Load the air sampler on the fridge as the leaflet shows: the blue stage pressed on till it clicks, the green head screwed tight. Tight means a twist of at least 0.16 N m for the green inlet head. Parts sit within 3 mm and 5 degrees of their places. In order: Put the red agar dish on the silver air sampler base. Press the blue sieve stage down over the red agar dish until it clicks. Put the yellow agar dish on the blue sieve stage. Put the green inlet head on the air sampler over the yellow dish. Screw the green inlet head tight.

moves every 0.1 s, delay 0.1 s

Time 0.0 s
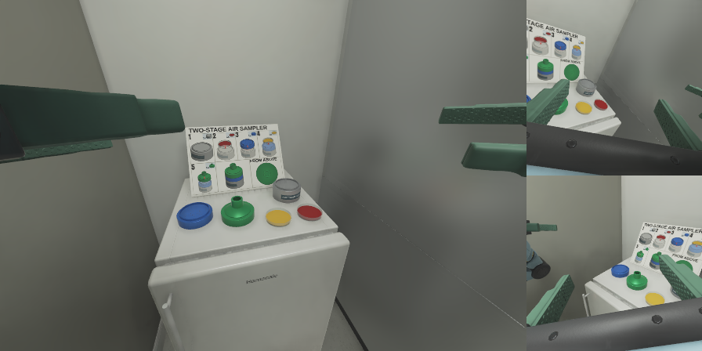C525 R547508302415506553551481584110e644542229 L468508294547508588587478455110e404565271

hold
B504501498
B513505494
B526509488
B539513482
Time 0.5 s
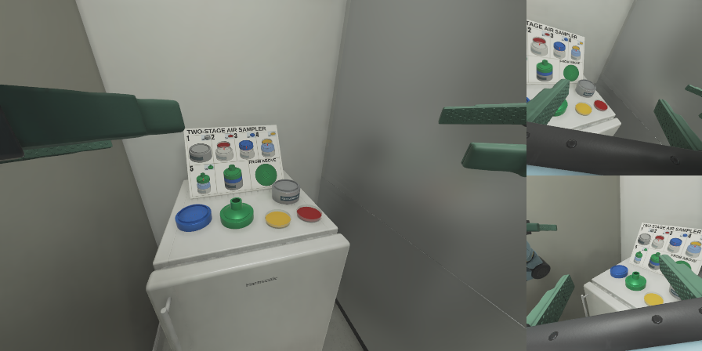C525 R547508302415506553551481584110e644542229 L468508294547508588587478455110e404566270

B549516477
B555518474
B557519473
B557519473
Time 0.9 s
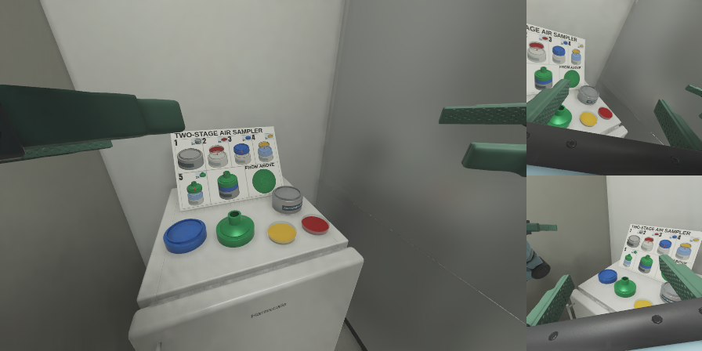C525 R547508302415506553551481584110e646542227 L468508294547508588587478455110e405565267

B554518475
B547515478
B537512482
B526509487
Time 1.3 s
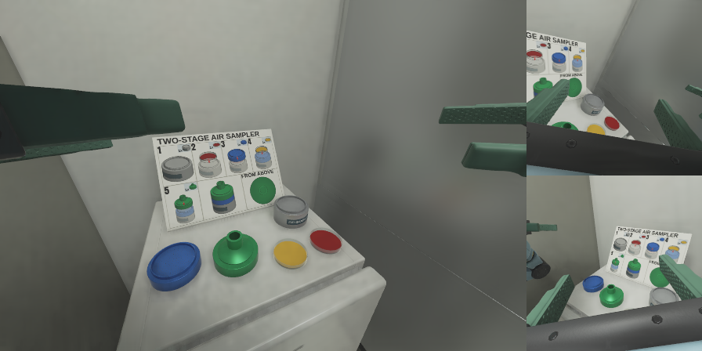C525 R547508302415506553551482584110e646542227 L468508294548508588586477455110e405565268

B513505494
hold
hold
hold
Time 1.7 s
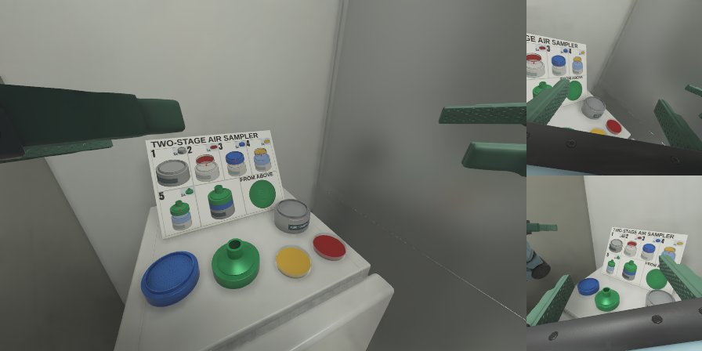C525 R547508302415506553551481584110e644542229 L468508294548508588586477455110e404565271

hold
hold
hold
hold
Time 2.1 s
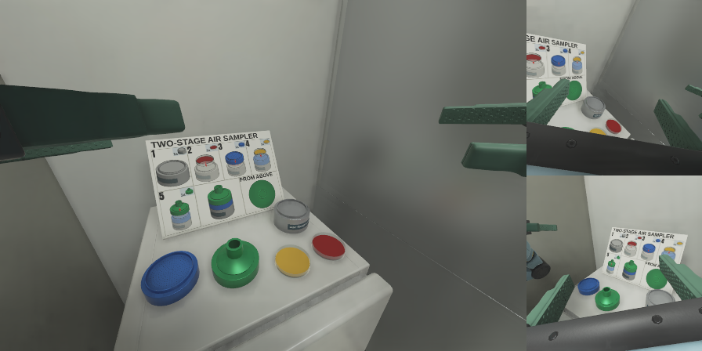C525 R547508302415506553551481584110e644542228 L468508294547508588587477455110e404565271

R499505503506499495500
R498510506512498488500
R498515508517496483500
R497520510522495479500
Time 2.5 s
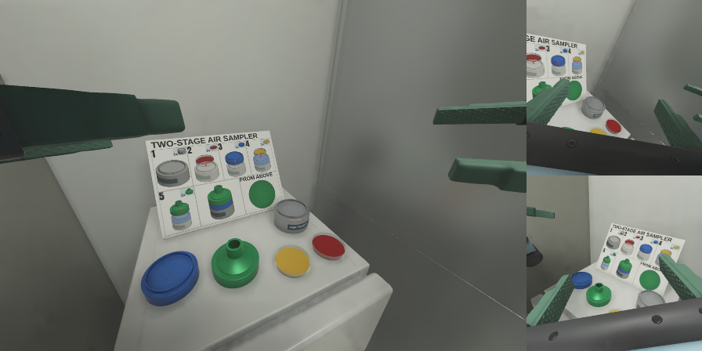C525 R546511304415510552546465582110e644543231 L468508294547508588587478455110e404565271

R496524512526493475500
R496525513528491472500
R496526513529490471500
R495527513530489471500
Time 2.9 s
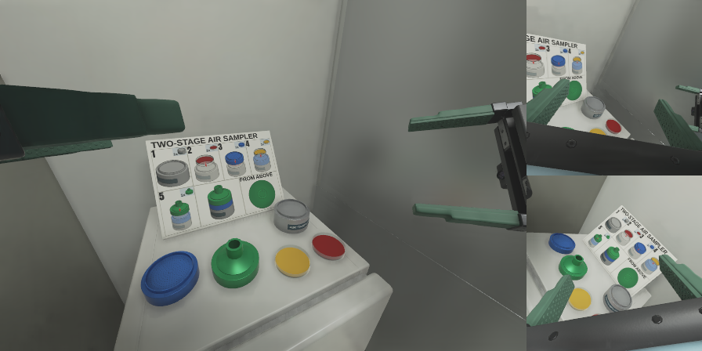C525 R545521309416522549516423562110e645545239 L468508294547508588587478455110e404565271

R495527513530488472500
R496527512529486472500
R496528512529485471500
R495527512529484471500
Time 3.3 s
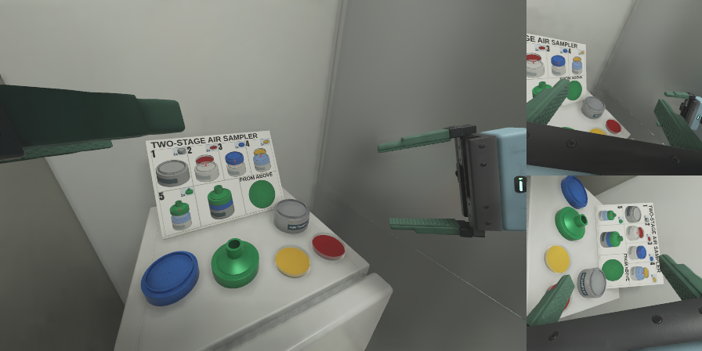C525 R542533315419536546470407521110e644545247 L468508294547508588587478455110e404565271

R495527512528483471500
R496527512527481471500
R497526511527480472500
R497525511527479472500
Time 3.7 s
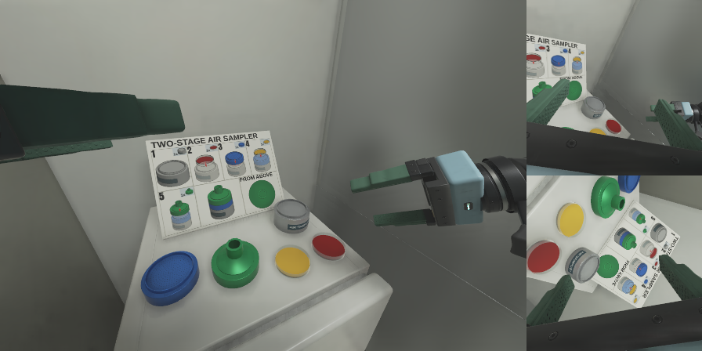C525 R540545320426551544435430470110e642546256 L468508294547508588587478455110e404565271

R497525511527478471500
R498525511526477471500
R499524511525476471500
R499523511524475470500
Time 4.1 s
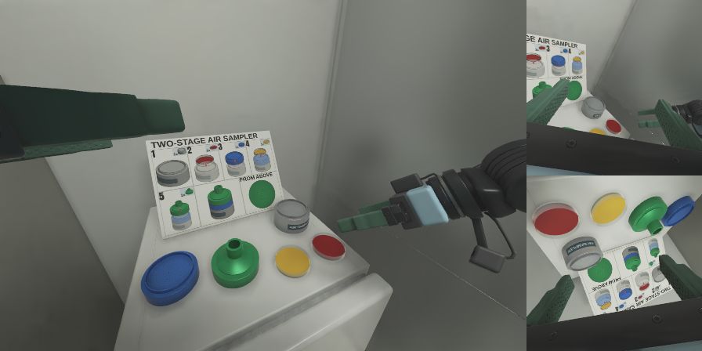C525 R539556325436563544433481429110e639547265 L468508294547508588587478455110e404565271

R499522511523474470500e490503523
R499521511522473470500e489503522
R500520511521472469500e488502522
R501520511520471469500
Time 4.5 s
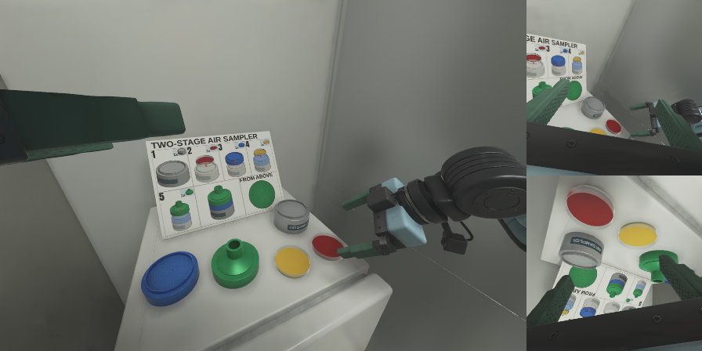C525 R539566330450574545470534411110e634549275 L468508294547508588587478455110e404566271

R502517512519471469500
R502517511518471468500
R502515511517470468500
R503514511516470468500
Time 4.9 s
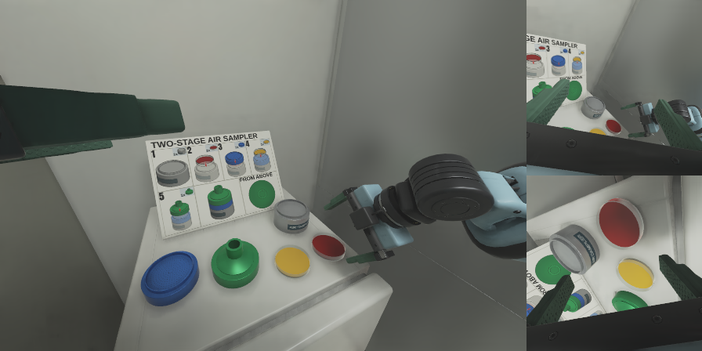C525 R539573335466580549531559425110e629551284 L468508294547508588587478455110e404565271

R503512512515470467500e486498516
R503510512513470466500
R503507511511472468500
R504506510510474470500
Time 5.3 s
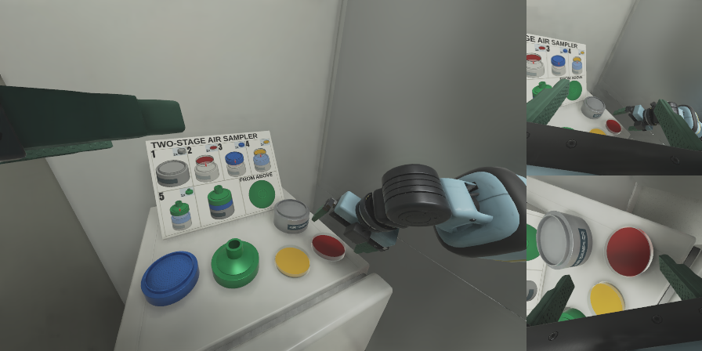C525 R541578340484582555583541463110e623551290 L468508294547508588587478455110e404566271

R503504509508478473500
R503503508506482477500
R502502506504486483500
R501501504503490488500
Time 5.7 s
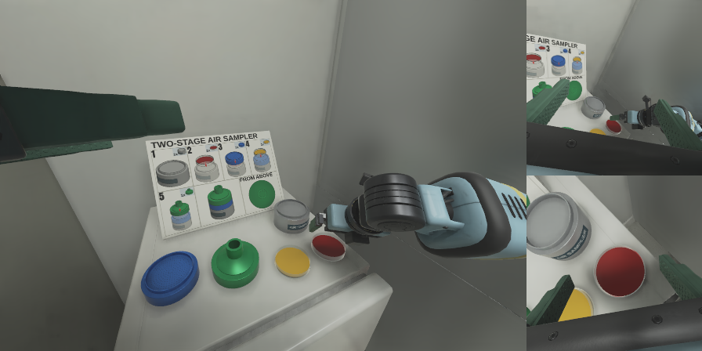C525 R542580344497579561600508495110e619551295 L468508294547508588587478455110e404566271

R500500502501495494500
R500500501500499498500
hold
hold
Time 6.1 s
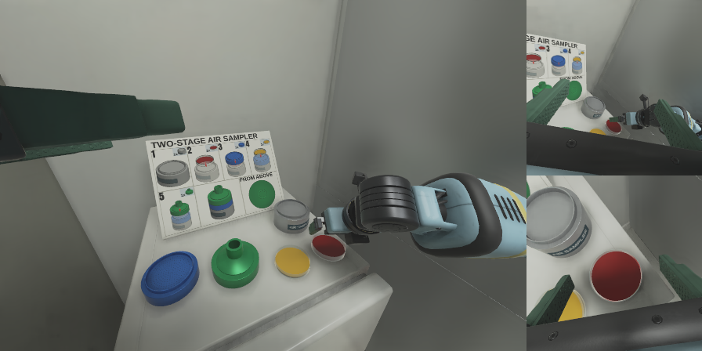C525 R542580345499578563600500502110e617551296 L468508294547508588587478455110e404566271

R499510503
R497520506
R497524507
R498522506
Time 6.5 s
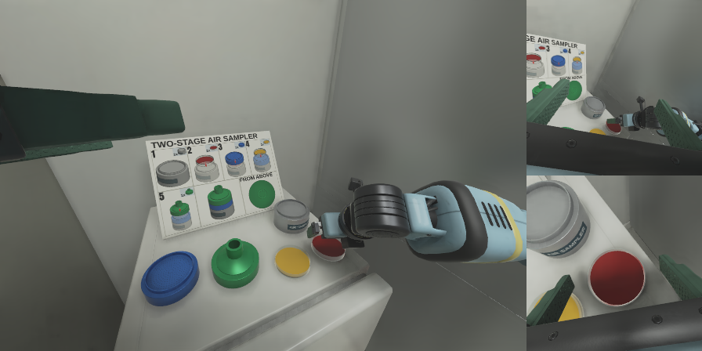C525 R541586347499578562600500501110e617553297 L468508294547508588587478455110e404566271

R499518504
R499514503
R500508502
hold
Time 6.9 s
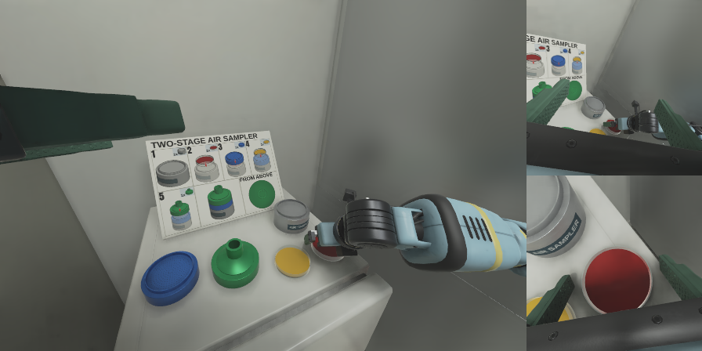C525 R541593349499578562600500501110e616556297 L468508294547508588587478455110e404566271

R500500500
hold
R500500500500500500494
hold
R500500500500500500494
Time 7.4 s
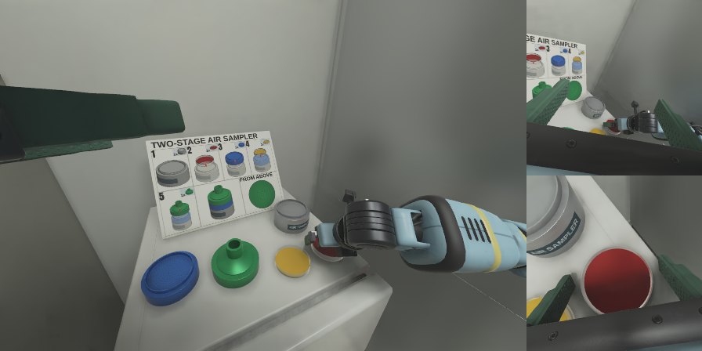C525 R541593349499578563600500501104e616556297 L468508294547508588587478455110e404566271

hold
R500500500500500500494
hold
R500500500500500500494
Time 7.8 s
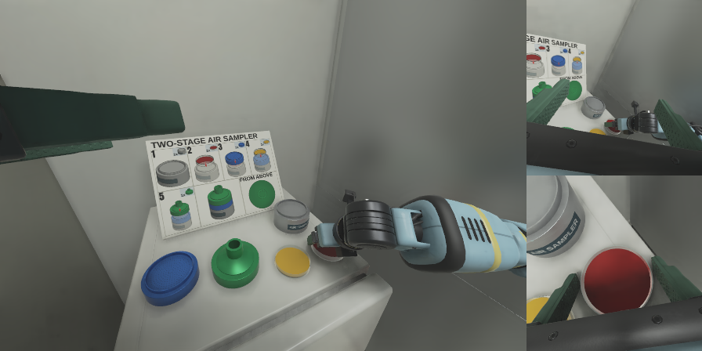C525 R541593349499578563600500501092e616556297 L468508294547508588587478455110e404566271

hold
R500500500500500500494
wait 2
R500490500500499500500e501493500
R499479500500498500500e501489500
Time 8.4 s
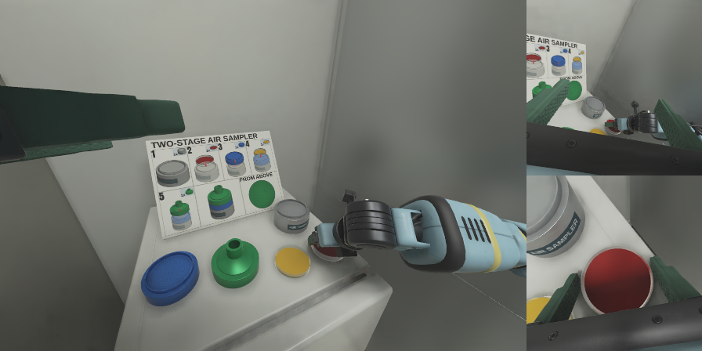C525 R541593349499578563600500501089e616556297 L468508294547508588587478455110e404566271

R498467501500496500500e501487500
R496462503500493500500e501487500
R487466513500490500500e493488506
R476475523500489500500
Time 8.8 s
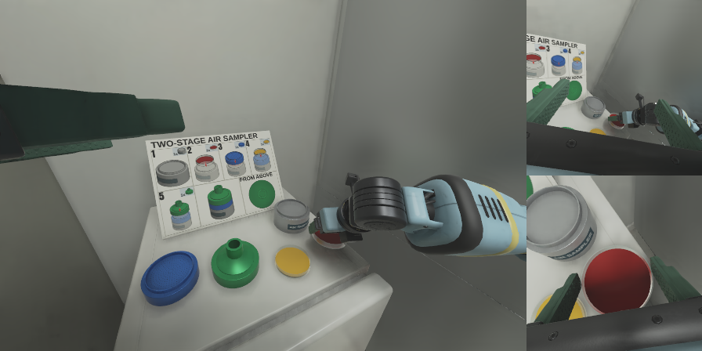C525 R540580349495578562600500508089e617551297 L468508294547508588587478455110e404565271

R469488530500490500500
R468497531501491500500
R473500527501493500500
R478500521501494500500
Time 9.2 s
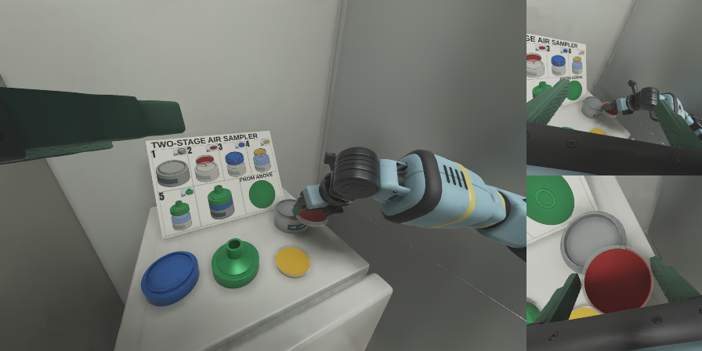C525 R528574361486578561597500523089e607549304 L468508294547508588587477455110e404566271

R484501515501496501500
R490501510500497501500
R496500505
hold
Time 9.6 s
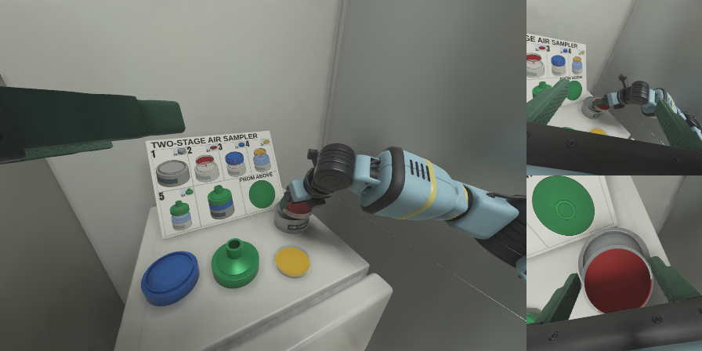C525 R521574368481578560596500530089e601550308 L468508294547508588587478455110e404566271

hold
R497501507
R495502514
R494504516
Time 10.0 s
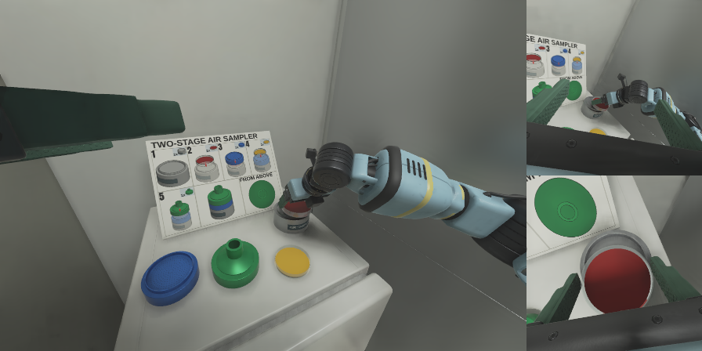C525 R520574370481578560595500530089e600550308 L468508294547508588587478455110e404566271

R495504515
R497506510
R499509504e498500501
R500509501
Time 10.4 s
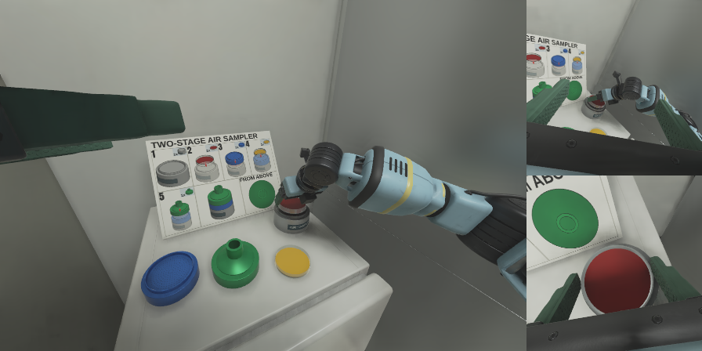C525 R518576376481578560595500530089e596551310 L468508294547508588587478455110e404566271

R500507500501500500521
hold
hold
R500500500
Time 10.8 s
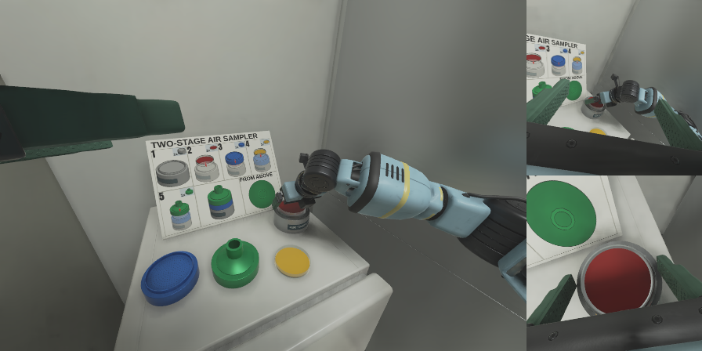C525 R518579376481577560595500530110e596551310 L468508294547508588587478455110e404566271

hold
hold
R500490497
R498481493
R487480485500496500500
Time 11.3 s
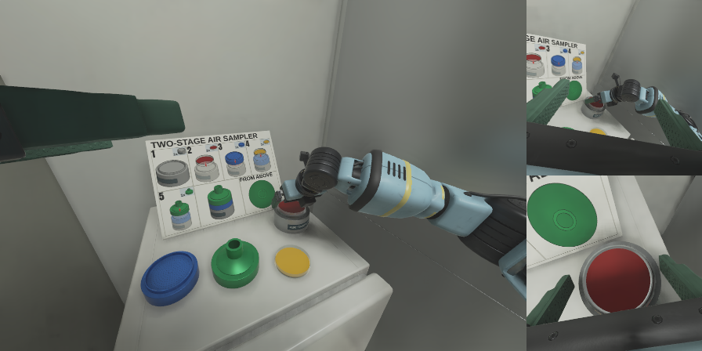C525 R517576375481577560595500530110e596551310 L468508294547508588587478455110e404566271

R473487477500493500500
R462493473500491500500
R457498471500490500500
R456500470500489500500e478497508
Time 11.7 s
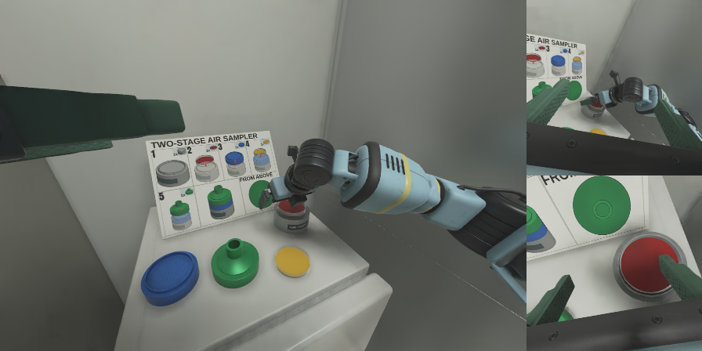C525 R505571365475577558592500540110e592548312 L468508294547508588587478455110e404566271

R456501469500489501500e478496507
R456501469501489501500
R456501469501489500500
R457502469500489500500
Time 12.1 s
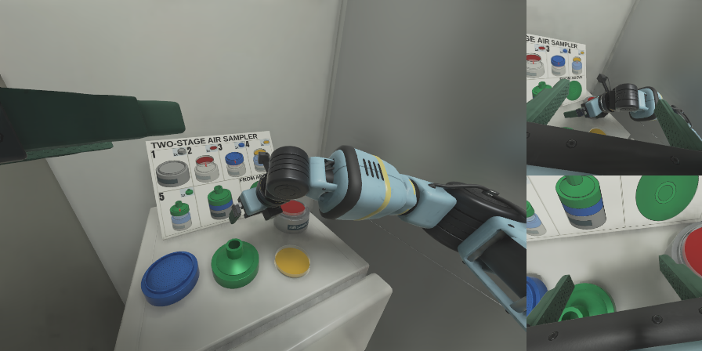C525 R486572351465577554584500554110e582547315 L468508294547508588587478455110e404566271

R457501468500489501500
R457501468500489501500
R458501468500489501500
R458502468500490501500
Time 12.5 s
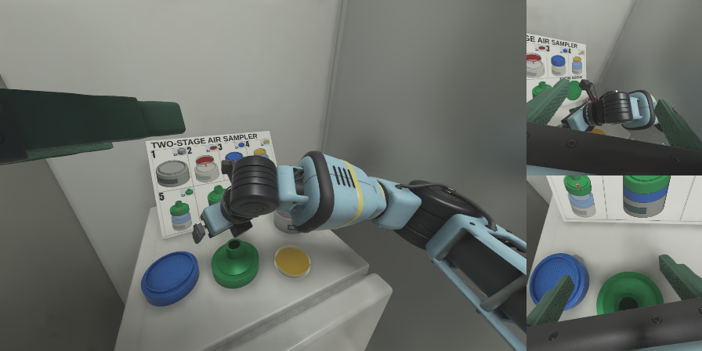C525 R467572337456576548574500568110e568548317 L468508294547508588587478455110e404566271

R460502468501490500500
R466501472501491500500
R472500478500493501500
R480500484500495501500
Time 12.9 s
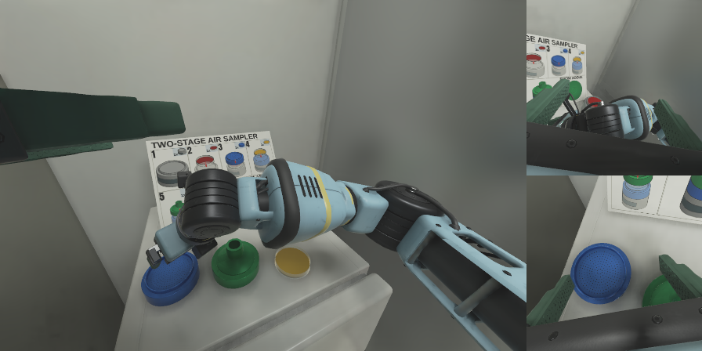C525 R451573324450576542564500577110e554548317 L468508294547508588587478455110e404566271

R487501489500496500500
R494500495
hold
hold
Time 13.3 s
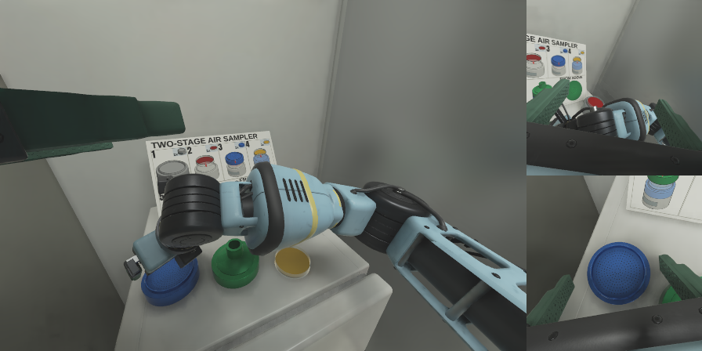C525 R446573320448576539560500580110e548548317 L468508294547508588587478455110e404566271

hold
R497508502
R494515504e498505500
R492520505
R491522506
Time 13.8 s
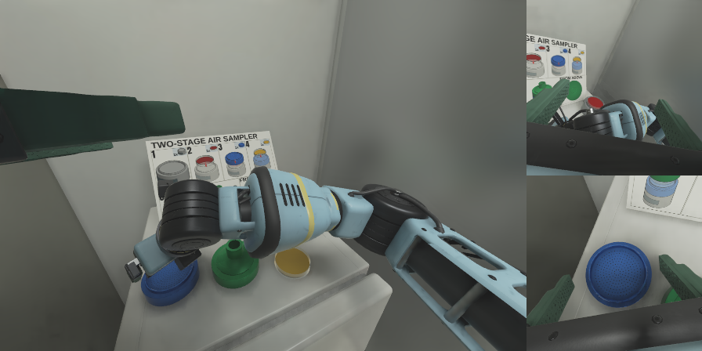C525 R445576321448576539560500580110e548549317 L468508294547508588587478455110e404566271

R493521504
R496519503
R497514503
R498510502
